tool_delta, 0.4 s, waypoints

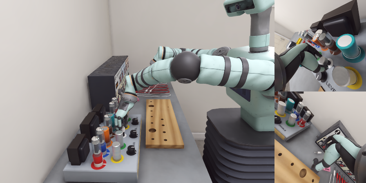R 39 313 952, -1 100 0, -100 -1 4, 33, tips 12 8 92, 12 71 93, 6 36 62. L -77 400 637, 0 100 1, 47 0 88, 19, tips 12 -17 104, 12 -61 105, 5 -37 62. Base. Camera 494, -1 35 94, 100 3 0

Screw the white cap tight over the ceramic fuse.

R501500500500500500499t500501500i500500500m500500500 L499500501500500499493t500495500i500506500m500499499 B500500500
